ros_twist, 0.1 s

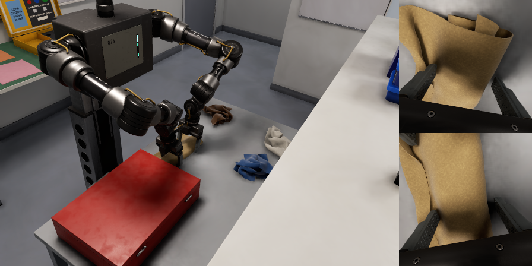R 388 -14 18, 0 18 -98, 100 -2 0, 90. L 393 105 19, 0 -17 -98, 100 -2 0, 90. Base. Camera 1002 -835 941, -40 69 -60, 83 55 7

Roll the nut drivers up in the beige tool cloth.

right_twist: {linear: {x: 0.002, y: 0.000, z: -0.004}, angular: {x: 0.00, y: 0.00, z: 0.00}}
right_gripper: {position: 0.079}
left_twist: {linear: {x: 0.000, y: 0.000, z: 0.000}, angular: {x: 0.00, y: 0.00, z: 0.00}}
left_gripper: {position: 0.079}
cmd_vel: {linear: {x: 0.000, y: 0.000}, angular: {z: 0.00}}
